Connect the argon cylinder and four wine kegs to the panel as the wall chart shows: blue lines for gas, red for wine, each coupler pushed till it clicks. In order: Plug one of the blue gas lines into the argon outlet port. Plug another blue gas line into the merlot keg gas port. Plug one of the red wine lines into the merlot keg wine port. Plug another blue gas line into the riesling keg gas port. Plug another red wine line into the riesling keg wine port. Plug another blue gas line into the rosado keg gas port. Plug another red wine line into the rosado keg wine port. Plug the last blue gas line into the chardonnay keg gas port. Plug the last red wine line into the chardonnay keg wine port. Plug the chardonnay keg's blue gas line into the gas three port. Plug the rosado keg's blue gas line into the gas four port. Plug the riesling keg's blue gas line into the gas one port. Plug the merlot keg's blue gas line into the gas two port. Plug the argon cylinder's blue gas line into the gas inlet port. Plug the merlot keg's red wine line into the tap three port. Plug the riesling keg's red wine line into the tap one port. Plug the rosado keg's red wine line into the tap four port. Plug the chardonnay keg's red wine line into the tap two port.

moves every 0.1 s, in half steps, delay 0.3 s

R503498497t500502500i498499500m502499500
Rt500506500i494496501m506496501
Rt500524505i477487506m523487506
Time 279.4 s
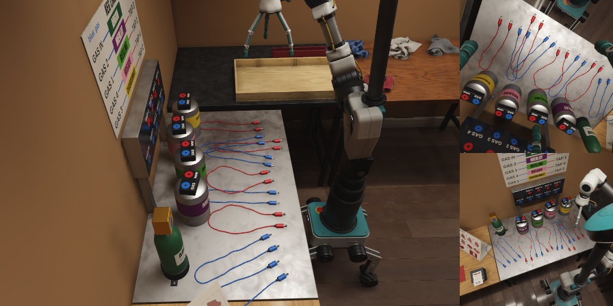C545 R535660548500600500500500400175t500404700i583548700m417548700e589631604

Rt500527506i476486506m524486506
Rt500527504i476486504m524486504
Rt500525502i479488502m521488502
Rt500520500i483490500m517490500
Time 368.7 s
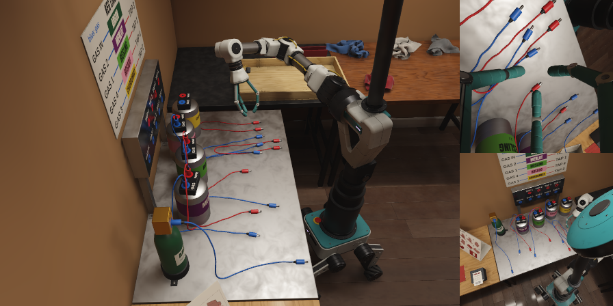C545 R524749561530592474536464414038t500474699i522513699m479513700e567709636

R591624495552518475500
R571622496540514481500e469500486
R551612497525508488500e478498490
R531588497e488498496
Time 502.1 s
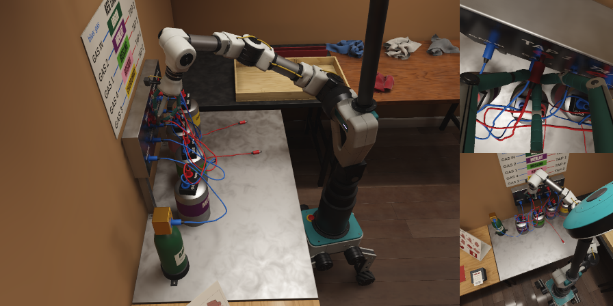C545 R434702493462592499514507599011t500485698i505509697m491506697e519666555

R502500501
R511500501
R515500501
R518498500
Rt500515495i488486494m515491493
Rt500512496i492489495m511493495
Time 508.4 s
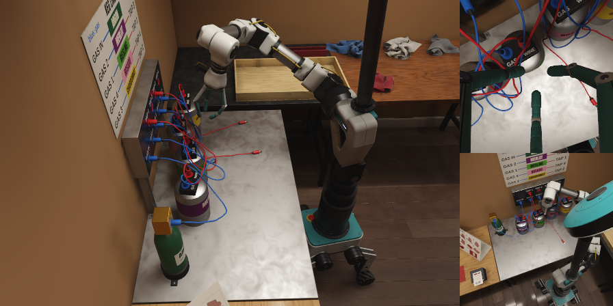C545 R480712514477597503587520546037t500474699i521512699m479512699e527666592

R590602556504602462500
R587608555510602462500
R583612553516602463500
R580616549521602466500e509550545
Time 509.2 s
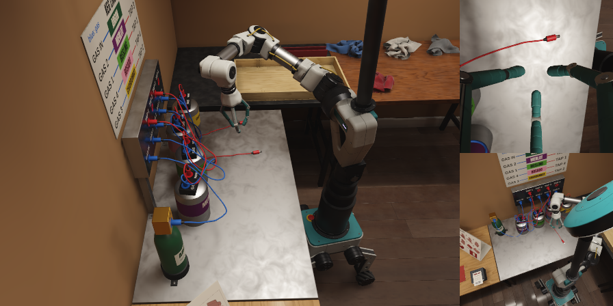C545 R509744531521597508582487445037t500474699i521512699m479512699e529680606

R552642535540582473500
R542636528532560480500e492556507
R530622520522538487500
R520594510
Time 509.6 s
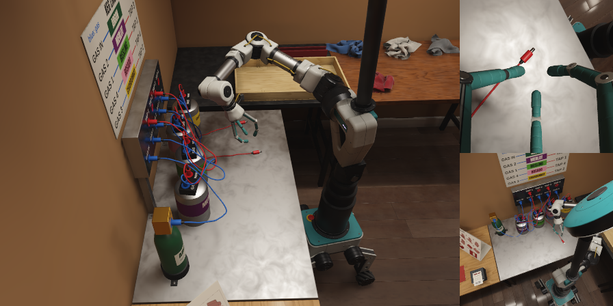C545 R520765538543590510541490409037t500474699i521512699m479512699e529689610

R512566504505508498500
R506536501
hold
R503504499
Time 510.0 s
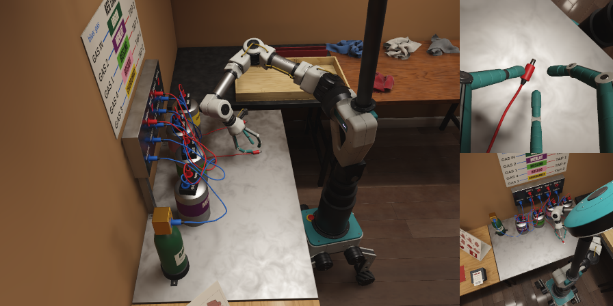C545 R525785542552585510520500402037t500474699i521512699m479512699e527698610

hold
hold
hold
hold
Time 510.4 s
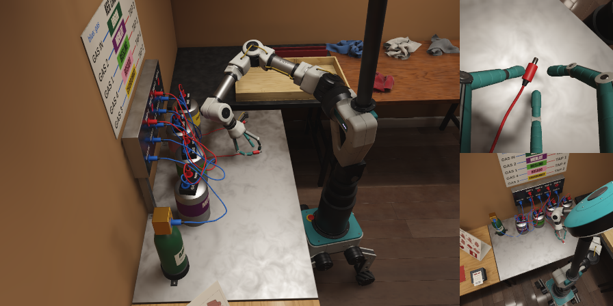C545 R526787542552585510519500402037t500474699i521512699m479512699e527699610

hold
R500498500
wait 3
R504506497500498500500t500502500i499499500m502499500
R505516498t500505499i494497499m506497499
R505526498500496500500t500502500i499499500m501500500
R504530500502496501500t500505499i494497498m506497498
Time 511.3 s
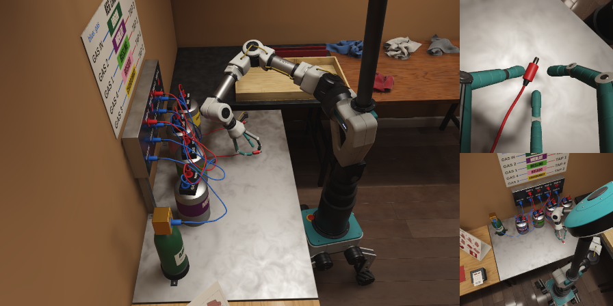C545 R525787542552585510519500402037t500475699i521512699m479512699e527699610

R503530499t500499501i502501501m498501501
R503526499
hold
R503508499t500499500
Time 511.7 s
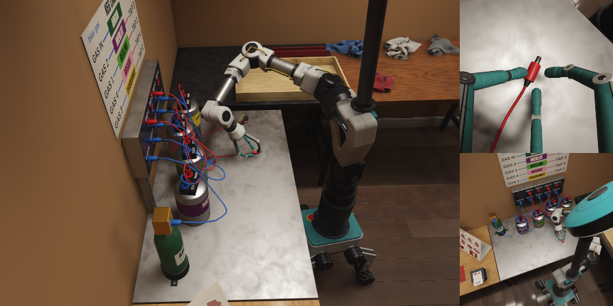C545 R526792542552585512521500402026t500480699i517509698m484510698e526701609

Rm494502502
Rm492503503
Rm490503503
Rm488503504
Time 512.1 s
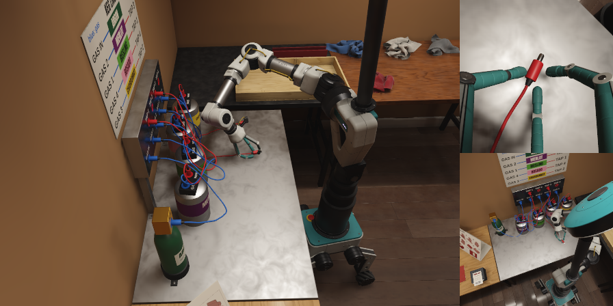C545 R526794542551585512521500402028t500477700i520511700m487510697e526702609

Rt500503500i497498500m495500503
R504504500t500509500i492496500m499499503
R504506500t500511500i495497500m500498502
R504508500t500506500i495497500m500498502
R504510500t500503498i495497498m500498500
Rt500510496i485491494m508493497
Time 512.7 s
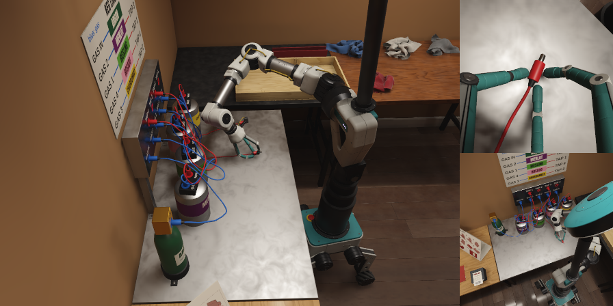C545 R525794542551585512521500402018t500483700i514508700m489508698e526702609

Rt500518493i477486490m515488493
R504506500t500520492i477484489m516487492
Ri482483490m515488493
Rt500519493i483482491m514487493
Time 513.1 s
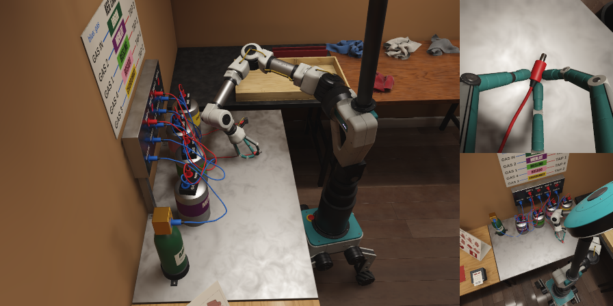C545 R526795542551585512521500402012t500485699i509509698m494507697e525703609

R504504500i484482491
hold
hold
R504488500i485481491
R504468502498498499500
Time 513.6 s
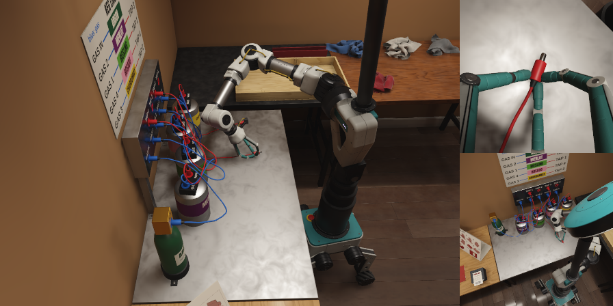C545 R526795542552585512521501402011t500485698i509509698m494507696e525703608

R502430501492488503500i485480491
R499390502485476508500t500514496i492485495m505491498e527452527
R496364504475452514500m504491498
R493352510465432521500
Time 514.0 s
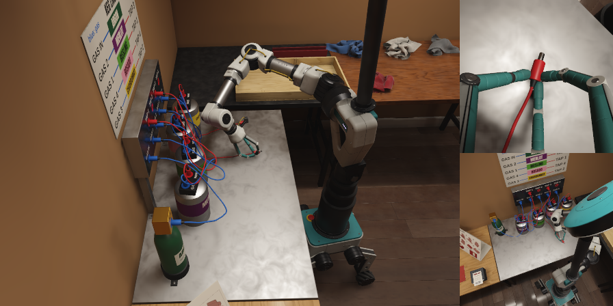C545 R526791542551585512523499403011t500484699i510507698m495506696e526701610

R488350514462416523500t500517494
R483350516461408525500
R477352520466404528500
R469354522470400530500e547462535
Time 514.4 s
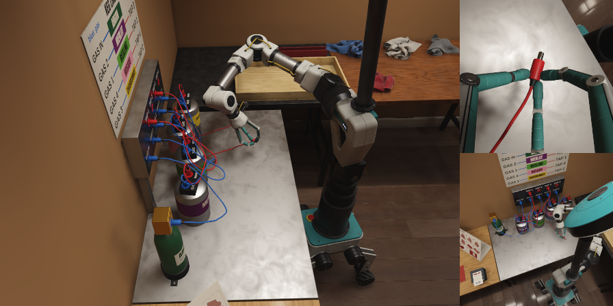C545 R523770544539592511553488416011t500484699i510506699m495506697e533692616

R461358525476398530500t500516495i492485495m503491497e545462531
R453360526480398530500e539466524
R446366527487396530500e530470515
R436372529493396532500e527476513
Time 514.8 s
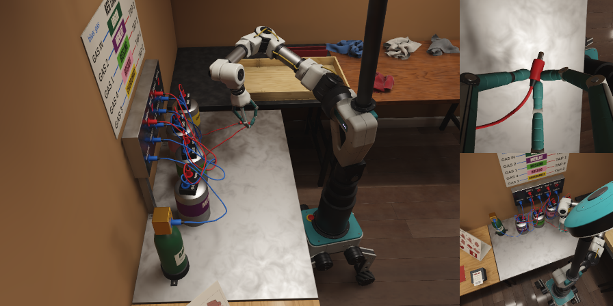C545 R517747547518598508590487459012t500484699i510506699m494506697e540686621

R427380530497396532500e522478509
R418388530504396533500e521482511
R409396530508396533500i492486495m502490498e515484505
R401406529513398536500e512488504
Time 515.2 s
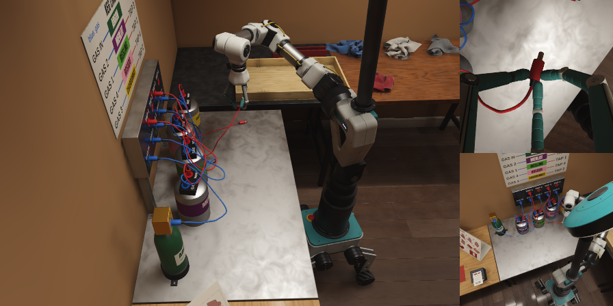C545 R507729551499600506600501508012t500484699i511506699m494506697e544682623

R391418526520398537500e507494504
R383430524525400539500t500517494i491485495m504489497e504498502
R375442522530402539500t500519493i489483493m506488495e501504503
R369454520534406539500t500521492i487482492m508486494e497506501
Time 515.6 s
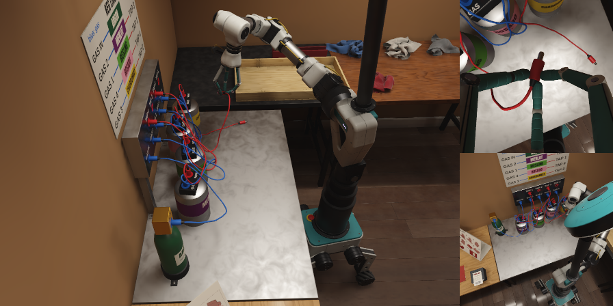C545 R490713556478597503578516560012t500483699i510506699m494505697e546679624

R362468516534418535500i486481491m509485494e489508495
R356478511531434531500e480506486
R360490506521456520500m508486495
R376496503
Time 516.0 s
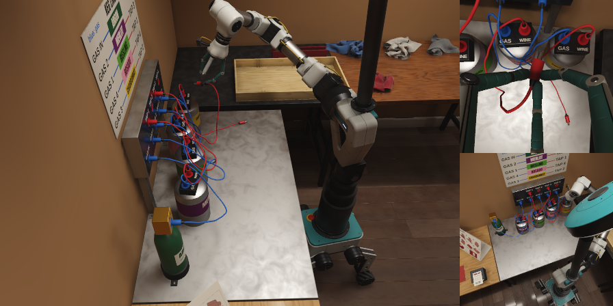C545 R468703560457590500533515593011t500483699i510506699m495505697e546678623

R406500500506490505500
R436502499
R465500498t500519494i490484494m503488497
Rt500516495i492488495m500490498
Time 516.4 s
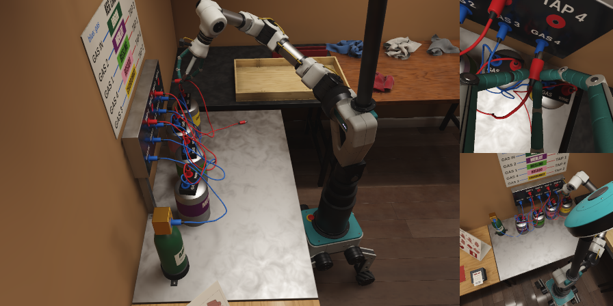C545 R446702561449586499508506599011t500483699i511505698m495505697e541678619

hold
R502496496499500502500
Rt500517495i493487496
hold
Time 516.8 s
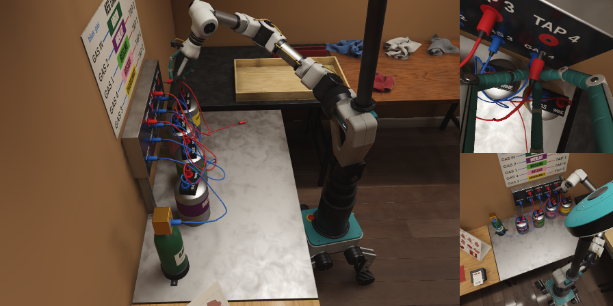C545 R439702561448585499508505600012t500483699i510506698m493505697e538677615

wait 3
R496496500500502500500
R487496500498504499500
R479496501
R476496499498504499500
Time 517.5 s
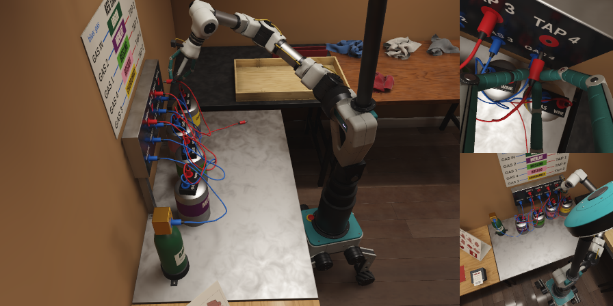C545 R439702561447585499507506600012t500483699i510506699m493504697e538677615

R480496499t500518494
R483496498
R485498499
R483498498499500502500
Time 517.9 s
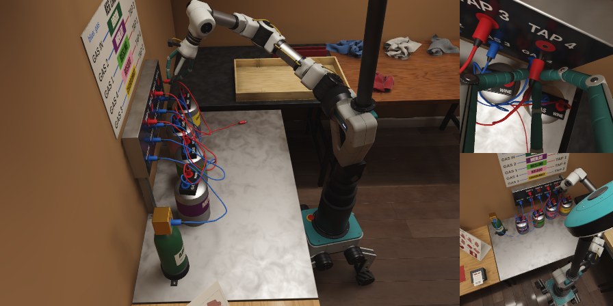C545 R436702561448585499509507599012t500483699i510506699m493504697e537677613

hold
hold
Rt500519494i493485495m506488496
Rt500521493i491483494m509487495
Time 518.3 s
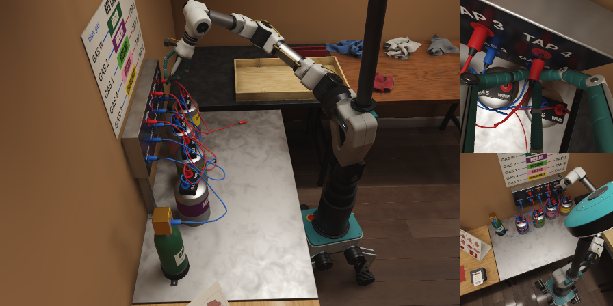C545 R433702562448585499510507599012t500483699i510506698m493504697e535677612

Rt500523492i489482493m511486494
Ri489481493
Rm510486494
Rt500529488i487479491m513484492
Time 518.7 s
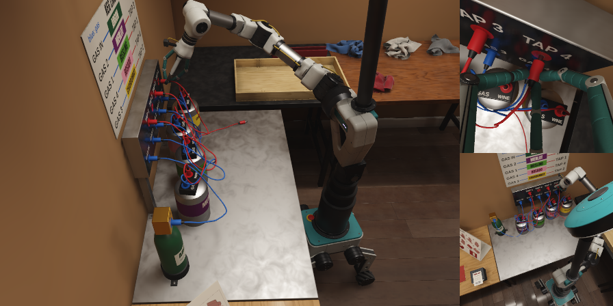C545 R433702561448585499510507599011t500483699i509506698m493504697e535677611

R494500499500502504500t500535485i480475486m520481488
R489500499500502509500t500532487i479474486m521480488
R485502499498502513500m521480487
R483502498498500513500i479473485
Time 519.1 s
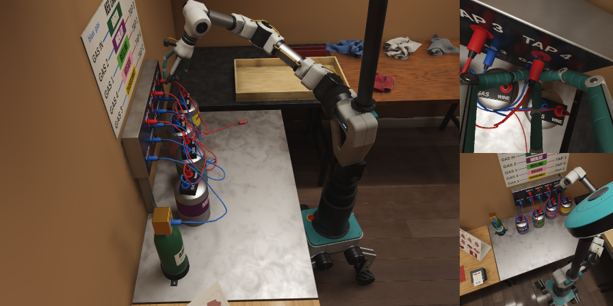C545 R432702561447585499510507599010t500484699i509507698m493505697e535677611

R480502499498500513500
R474502498i481472486m520480488
R473502500t500530489i471481483m528483485
hold
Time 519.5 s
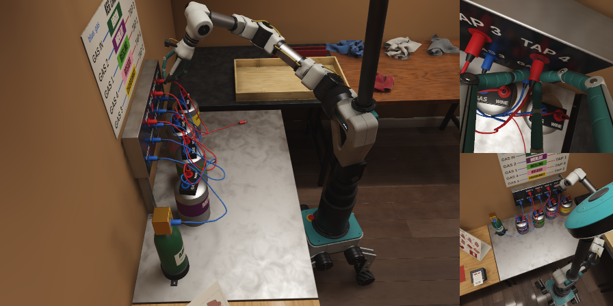C545 R431702561443582498510509599010t500484698i507507698m493505697e536678613

hold
R481504502
hold
hold
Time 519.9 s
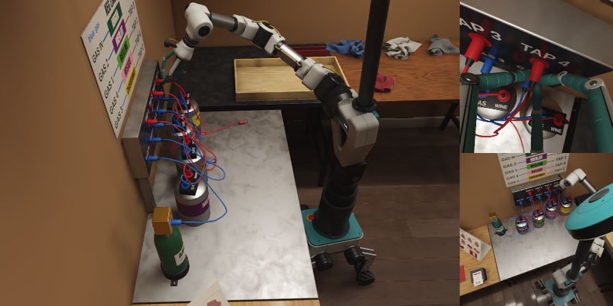C545 R430702561441581498509509599010t500485698i504509697m493506697e535679613

hold
R495500502t500519493i483486491m519488491
R505498498502500501500t500504499i496497499m505497499
R510498498t500499500i501500500m500500501
R512496499500500500500t500499500i501500500m499500500
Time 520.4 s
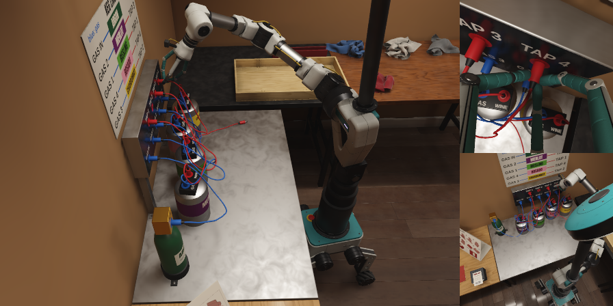C545 R430702561441581498509509599010t500485698i503509697m492506697e535679613

R521486499t500499500i501500500m498501500
R535472502t500498500i501501500m497501500
R570460513497504501500t500493500i510504500m492504501
R603456522492512498500t500491500i513503501m490504501e551498550
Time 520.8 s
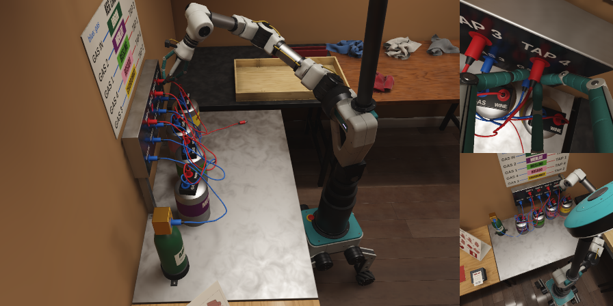C545 R430702561442581498509509599014t500482699i506510698m491507697e536679614

R627480537479534494500t500495501i512502502m492504502e565510566
R637508548463556488500t500500501i507500501m495502501
R634540554453576481500m497501501
R626560556449588477500
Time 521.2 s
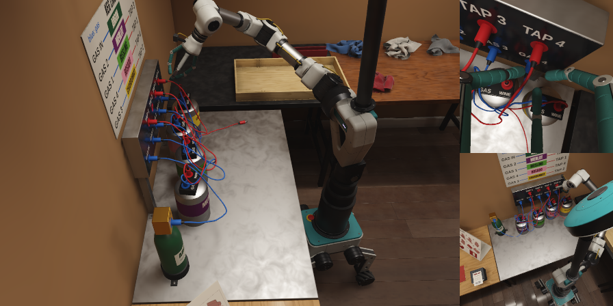C545 R444696564442581498515513598034t500474699i518513699m481512698e543678621

R618576555452594471500
R610586553453598468500
R602594551459602466500i501500501
R596600550463604466500
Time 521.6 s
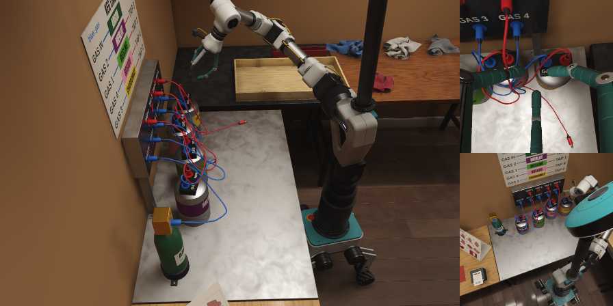C545 R465705573450587500557533575037t500475700i521513699m479512699e553685631

R589606549469606464500
R583610548476608463500e532542525
R578614546482610460500e526536520
R572616543489610459500e521530515
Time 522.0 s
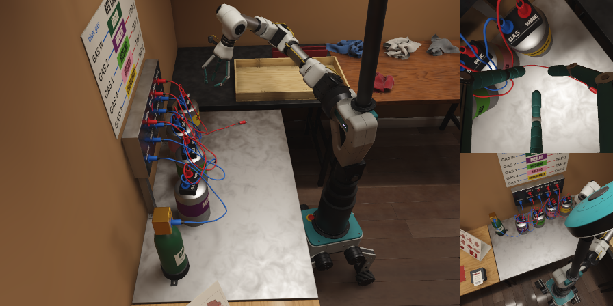C545 R480720581465594503589532531037t500475700i522513700m479512699e558691636

R567622540497610456500
R562626538504610455500
R555630534514610453500
R549632531523608453500
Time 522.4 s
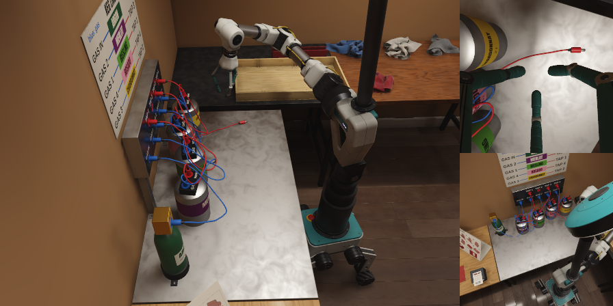C545 R493739589489599507595512471037t500475700i522513700m479512699e563697639

R540636527532602453500
R534638526537592453500
R526632520533570456500e437520464
R518620513525546463500
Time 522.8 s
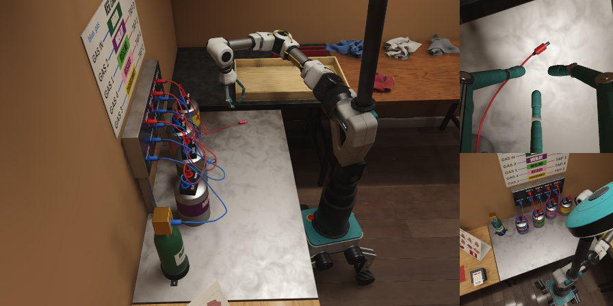C545 R504760595521597511562495422037t500475700i522513700m479512699e561701639

R513592506514524476500
R508566502
R504536500
R504516500
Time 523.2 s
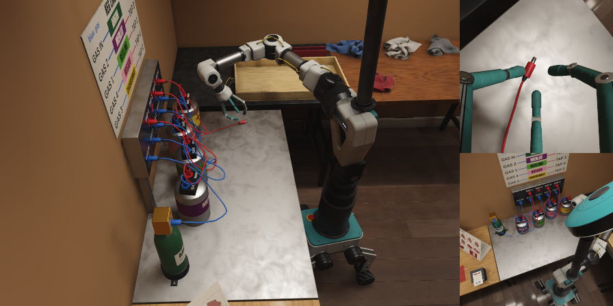C545 R509780598548587513528499404037t500475700i522513700m479512699e552704634

R503504499
hold
hold
hold
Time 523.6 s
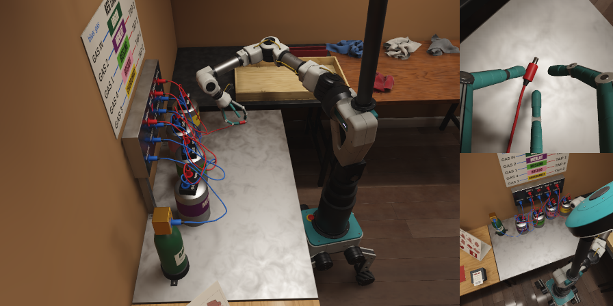C545 R510787599552585514526500403037t500475700i522513700m479512699e549706632

R504506497502498501500t500502500i498499500m502499500
R505514498501494503500t500505498i494496498m505497498
R508524497501492503500t500501500i498499500m501499500
R508530497
R505530498500496500500
R504526497
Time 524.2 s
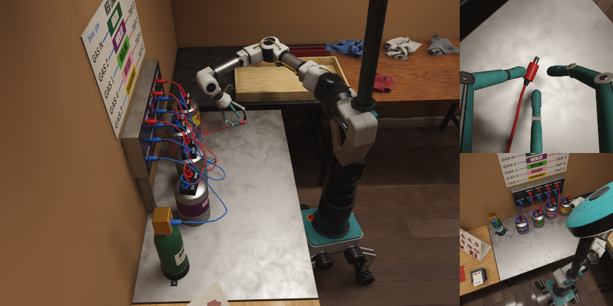C545 R510789599551585515528500404029t500479699i518511699m482511698e549707632

hold
R503508499
Rm495502502
Rm493502503
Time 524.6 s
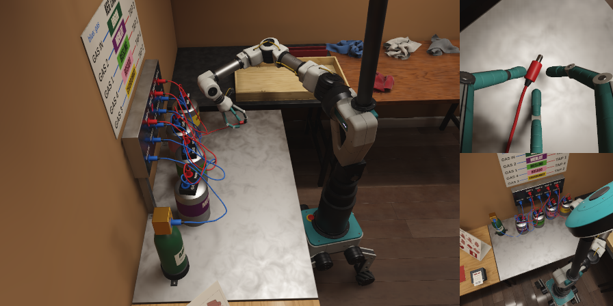C545 R511793599550585516530500404031t500477700i519512700m482511698e548708632

Rm491503504
Rm490503504
Rt500501500i499499500m491502504
R504504500t500507500i494496500m499498503
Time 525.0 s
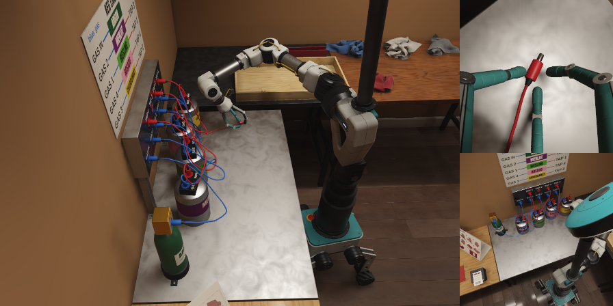C545 R511794598550585516530500405029t500477700i519512700m486510697e548708632

R504506500t500511500i495497500m500498502
R504508500t500506500i495497500m501497502
R504508500i499499499m497499501
R504508500t500508497i490494496m505494498
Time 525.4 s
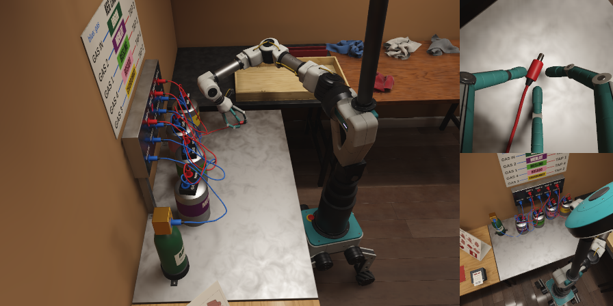C545 R510794598550585516530500405021t500481700i516509700m488509698e548708632

Rt500516493i481489492m512490494
R504506502t500521492i476486490m518487492
Ri480484491m516487493
Ri484483492m515486493
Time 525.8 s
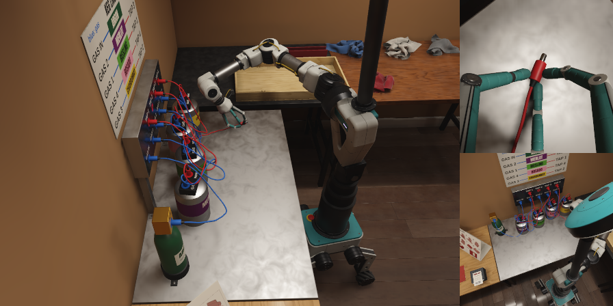C545 R511795598550585516530500405014t500485700i513509699m493507697e548709632

Rt500519493i485482492
hold
hold
Ri486481492m513486493
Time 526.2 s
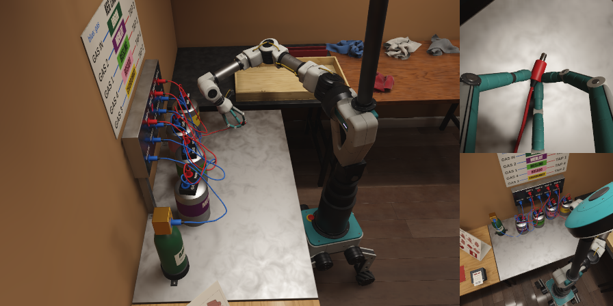C545 R511795598550585516530500405011t500486699i508509698m494507697e548709632

R504500500
R504488500
R504468500499498502500
R505430494495490511500t500517494i490483493m508487495
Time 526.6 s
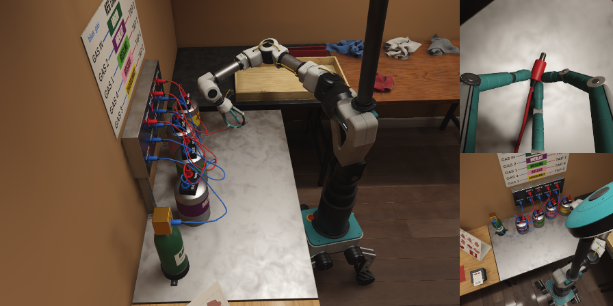C545 R511795598550585516530500405011t500485699i509509698m495507697e548709632

R506394483487480522500t500514495i487491494m508492496
R506366470478460531500
R505354458471442535500m509492496
R504354448470426537500t500514496
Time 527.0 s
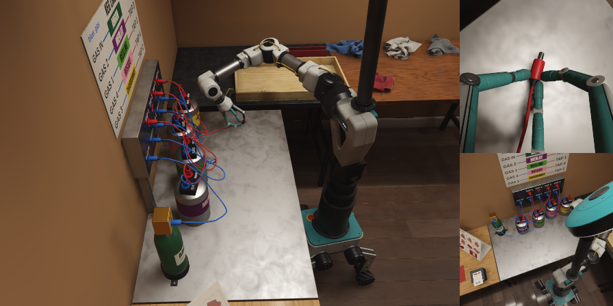C545 R511791598549586516531500405011t500484699i510507698m495506697e550708633

R500358437473416536500
R497362429476410535500
R493366420481408533500t500515495i487489494m511491495
R488372411488408532500t500517494i485488493m513489494e492458489
